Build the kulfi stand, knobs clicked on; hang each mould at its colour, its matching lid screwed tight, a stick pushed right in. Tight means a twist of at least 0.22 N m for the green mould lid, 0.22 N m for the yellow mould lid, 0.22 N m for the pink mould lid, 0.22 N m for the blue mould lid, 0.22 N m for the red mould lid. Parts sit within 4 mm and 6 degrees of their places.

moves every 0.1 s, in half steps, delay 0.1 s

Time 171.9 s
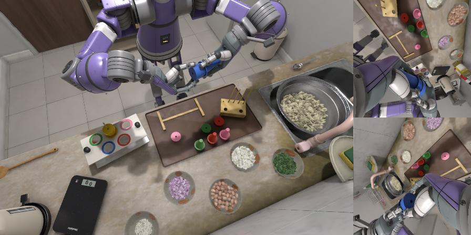C564 R512614346587500550517594470041t518517624i524573625m505573625r490542557e409631360 L519614350411505454502401485032t518477624i525430625m507430625r490457556e592629420

R502500501514500508500 L500500500476498486500
R502500501519500511500t503541486i497480495m501480493 L500498500460498477500t502461485m498522491
R502502501523500516500t502533490i498484496m501484494r500501499 L500500500451500469500
R501502503527500518500t502536489i498482496m501482494e516480493 L500500500445500466500
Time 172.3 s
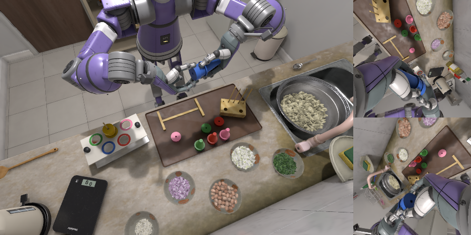C564 R512614346587500549513597479041t517517625i524574625m505573625r490543556e411630359 L519614350412506452492400503032t519477624i525430625m507430625r490457556e593629422

R502500501529500517500t503540486i498480494m500480492 L500500500444500468500
R502500501528500516500t503544484i497478494m500478492 L499498502444500468500t501461484m499521491
R500500500527500518500t503540486i497480494m500480492 L499498502446500469500
R499502502522500515500t504544484i497478494m500478492r500500501 L497500501457500475500e510508522
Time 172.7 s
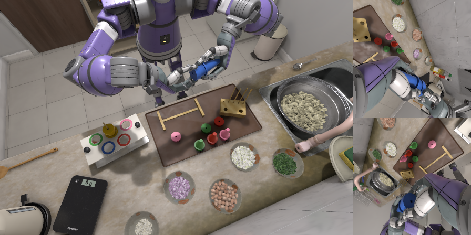C564 R512614346587500550501600500041t517517624i525573625m505573625r490544555e415626357 L519614350414506450469415543032t519477624i525430625m506430625r490457556e596631428

R500502500516500509500 L500500500467500481500
R500500500509500505500 L500498500483500490500
L500500500t501461484
Rt504542485i497480494m500480492
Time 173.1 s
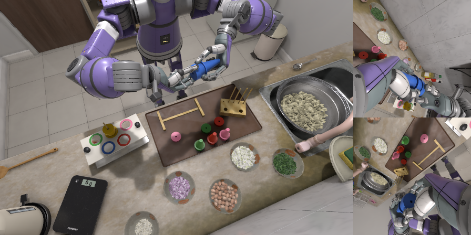C564 R512614346587500550493599512041t517517625i525573625m506573625r490544556e418625357 L519614350415506448458433561032t518477624i524430625m505430625r490457556e598633431

Rt503534490i497484496m500484494r500500499 L500500500500500500500
Rt502525494i498489497m500488496
Rt500509499i499496499m500496499r499500500
Rt500499500i501500500m500501500r500500501
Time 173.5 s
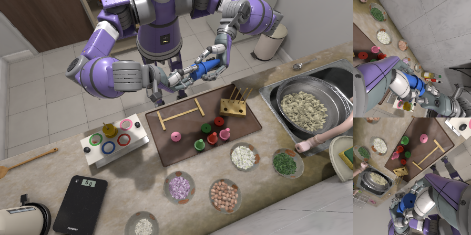C564 R512614346587500550493599512042t517516625i524574625m506574625r490544555e418625357 L519614350415506448458433562032t517477624i524430625m505430625r490457556e598633431

Rt500499500i500501500 Lt501461484
Rt500499500i500502500m500501500 L500500500502500501500
R498500499493500496500t501499500i500502500m500502500 L500500500516500509500
R499500497483500490500t500495500i500505500m500505500r500499501 L500500500533500519500
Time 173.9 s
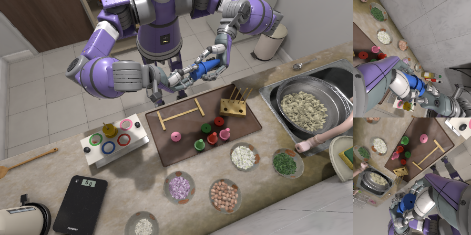C564 R512614346587500550493599511047t517514625i525576625m505576625r490544556e418625357 L519614350415506448459432560032t516477624i524431625m505430625r490457556e598633431

R500500500472500484500t499493499i500509500m500511499r500498504 L501500498552500530500
R500500500465500480500t498495500i499507500m501507500r500499505 L499500497568500539500
R500500500464500479500t498499500r500499505 L500500500575500543500
R500500500464500479500t499501500r500499505 L500500500575500543500
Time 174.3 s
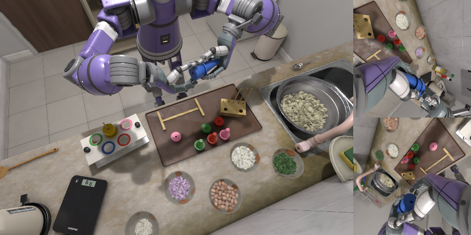C564 R512614346587500549505599490062t516507624i524584625m506585625r490542560e414627358 L519614350413506451479406525032t515477624i524431625m505430625r490457556e596630426

R500500500464500479500r500499504 L500500500575500543500
R500500500462500478500t500501500r500499503 L498500499575502543500
R500500500462500478500r500499502 L499500497575502543500
R500498500465500477500 L501502498573500542500
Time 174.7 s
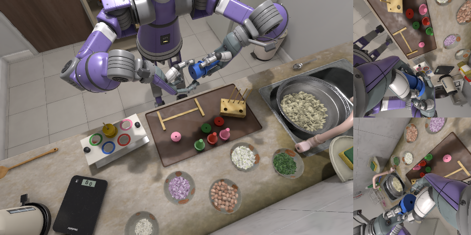C564 R512614346587501549521590462060t515509624i524584625m506585625r490541565e408631360 L519614350411505454511405470032t515477624i524431625m505430625r490457556e591629419

R500500500465500477500 L500502500573500542500
R500500500464500479500 L500502500573500542500
R500500500464500479500e475516516 L500502500575500543500
R500500500464500479500t500503500i500497500m500497500 L500500500575500543500
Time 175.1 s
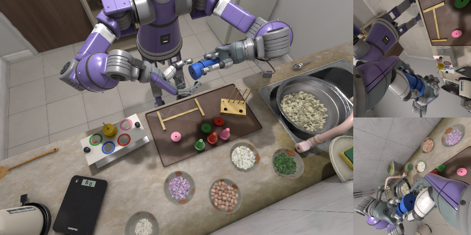C564 R512614346587500550534572440060t515509624i524584625m506585625r490540566e403636363 L519614350410502456536443426032t515477624i524431625m505430625r490457556e587633414

R500500500464500479500t500505500i500495500m500495500 L497502501575500543500
R500500500465500477500i500495500m500495500 L499502502572500544500
R500500500465500477500t500505500i500495500m500495500 L500500500572500544500
R500500500464500479500t499499500i500495500m500495500 L500500500573500542500
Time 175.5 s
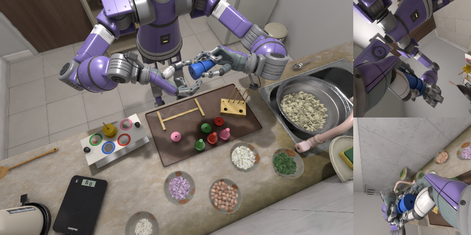C564 R512614346587500550544546423051t516513624i524579625m506580626r490540566e399640366 L519614350411497455544504411032t515477624i524431625m505430625r490457556e584641413

R500500500471500483500i500495500m500495500 L499500502559500534500
R500500500479502488500i500495500m500495500 L500500500541500526500
R500500500489500491500i500501500m500495500 L500500500522500515500
Ri500501500m500495500 L500502500
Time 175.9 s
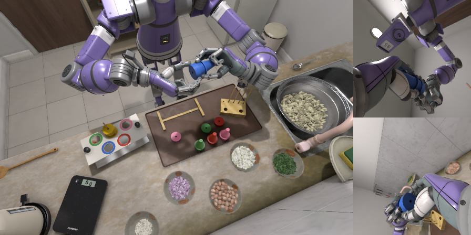C564 R512614346587500549547525416047t515512624i524575626m506574626r490540566e398645369 L519614350411495454538547421032t514477624i524431625m505429625r490457556e584649417

R500500500500500500500t500508500i500496500m500496499
Rt502525496i499487498m500489496r500500498
Rt504540489i498480495m499482492r500500497
R500498500502500501500t504543486i497478494m499479491r500500497 L500502500498500499500
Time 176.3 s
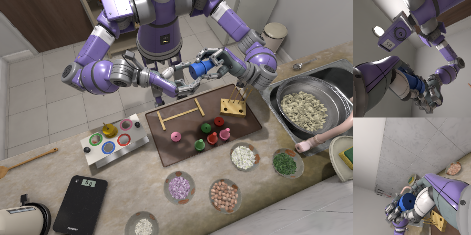C564 R512614346587500549548524416043t515515624i524574626m506572625r490540565e398646369 L519614350411495454538549421032t514477624i524431625m505429625r490457556e584650418

R500498500507500504500t505544485i497475493m499477491r500500497 L500500500488500493500
R500500500514500508500r500500497 L500500500473500482500
R500500500521500512500t505537489i498479495m500481493r500500497 L500500500458500473500e503462483
R500500500528500516500t505532492i498483496m500484495r500500497 L501500498446500469500
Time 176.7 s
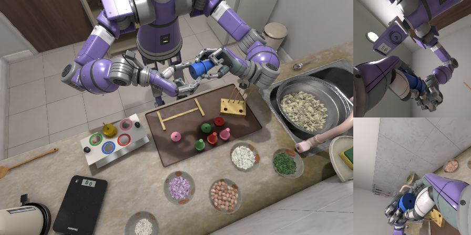C564 R512614346587500549547532418041t513516625i524573625m505570625r490540561e398645368 L519614350411495455541534416032t514477624i524431625m505429625r490457556e584648416

R500500500531500518500t505532491r500501497 L501500498439500465500
R500500500531500518500t507536489i497480495m500482493 L500500500439500462500i496522492m501522490
R500500500529500517500t509540487i497478494m500479491r500501498 L500500500440500463500
R502500501529500517500t512544484i496477493m499476490r500501498 L500498500442500464500
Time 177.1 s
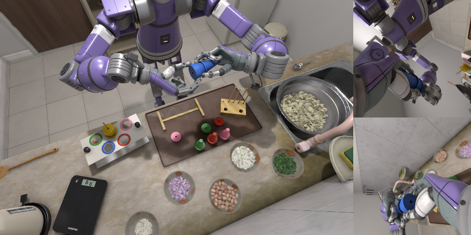C564 R512614346587500549541555427041t509516624i525572626m506572626r490541558e400641366 L519614350410498456543484411032t518477624i523430625m506430625r490457556e584640413

R500498500523500513500 L500498500456500472500t498461484m499520491
R500500500490500494500t517543485r500501499 L500502500521500512500
Rt520543485m499475489r500501500 Lt491462484i499524492m500518492
L501502498517500510500
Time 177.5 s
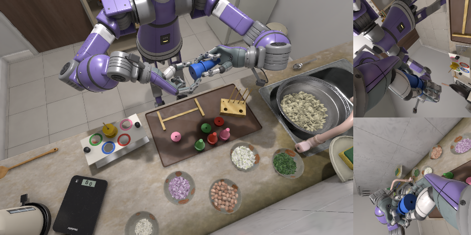C564 R512615346587500549540558429041t509516624i524572626m505571626r490542556e401639365 L519614350410499456542474413031t521477624i521430625m505432624r490457556e585636413

Rm501478491
R499500502 Lt492461484
R500500500495500497500t507524495i498488497m500488496 L500502500
R500500500481500489500t499500500i500499500m499500500
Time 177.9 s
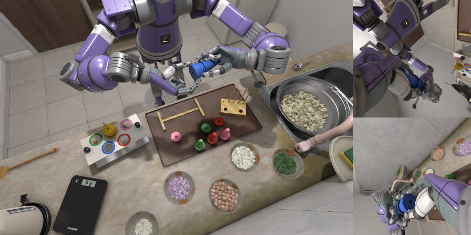C564 R512615346587500549541557428041t512515624i524572626m507571625r490543556e400640366 L519614350410499456543477413031t519477624i522430625m505431624r490457556e585637413

R498500499479500488500t500499500i500501500m499501500
Rt501499500i500502500m499501500
R500500500t502499500i500502500m499502500
Rt502498500i500503500m499503500 Lt506462485i499520493m500522491
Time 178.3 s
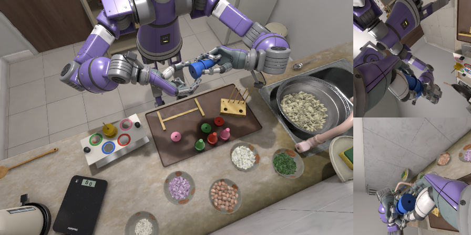C564 R512614346587500549544546423046t510512624i524574626m505572625r490543556e399642367 L519614350410499456543476413031t507477623i522433625m506429625r490457555e585638413

R497500498t504495500i500508500m500508500r500499504 L503500502
R491500495t505493500i500511500m501512500r500499505 L509500505t511461485i498518493
R488500493t503496500i500508500r500499505 L513500510
R486500492t501500500r500499505 L516500512t512461485i496517494
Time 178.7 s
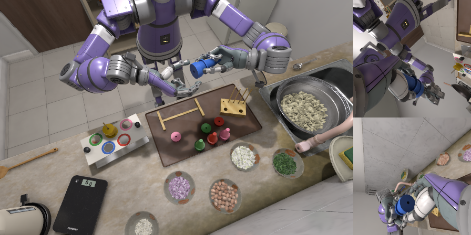C564 R511614345587500549544547423061t514507624i524584626m505582626r490542560e399642367 L520614351410499456543476413031t506477623i525434625m509429625r490457555e585638413

R490500494m501501500r500499505 L516500509
R495500497 Lt512461485
Rt500501500
Lt512460484i497519493
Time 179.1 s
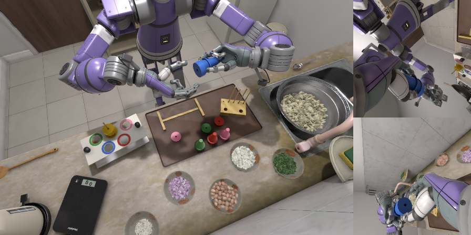C564 R509614344587500549544547423063t515507624i524585626m506585626r490541565e398642368 L523614352410499456543476413032t510478623i524433625m508429625r490457555e587638415

hold
B500502500
B499509500
B498517500
